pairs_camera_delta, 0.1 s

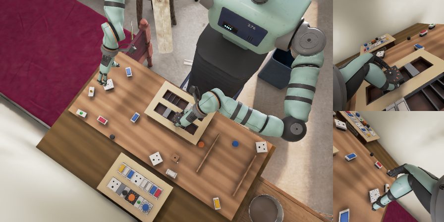R -231 -151 1001, 0 25 97, -55 81 -20, 81, tips 13 -10 103, 18 89 104, 3 90 105. L 52 33 1033, -34 0 94, 55 -81 20, 26, tips 12 -12 104, 12 -64 106, 5 -38 53. Base. Camera 1107, 0 -24 -97

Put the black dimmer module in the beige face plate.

R: position x=+0 y=+0 z=+0 thumb thumb_x=+0 thumb_y=+0 thumb_z=+0 index index_x=+0 index_y=+0 index_z=+0 | L: position x=+0 y=+1 z=+0 grip=-15 thumb thumb_x=+1 thumb_y=-13 thumb_z=-2 index index_x=+1 index_y=+14 index_z=-3 middle middle_x=+0 middle_y=+0 middle_z=+1 | base forward=+0 left=+0 turn_left=+0.0
